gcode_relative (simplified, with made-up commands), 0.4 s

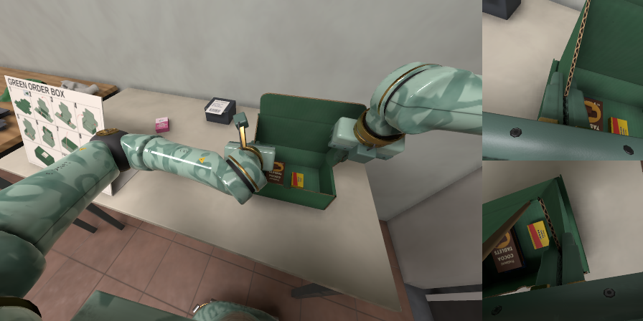R 526 -172 169, 38 -3 -92, -14 -99 -3, 2. L 542 48 151, 89 -2 -45, 0 -100 4, 2. Base. Head 12 48. Camera 199 16 464, 65 14 -74, 21 -98 0

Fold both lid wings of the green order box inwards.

T1 G91 G1 X-13.9 Y-0.7 Z-19.1 A-1.9 B-11.0 C1.1 S0.0
T2 G91 G1 X-10.1 Y2.2 Z-18.8 A-0.3 B-11.3 C-1.2 S0.0
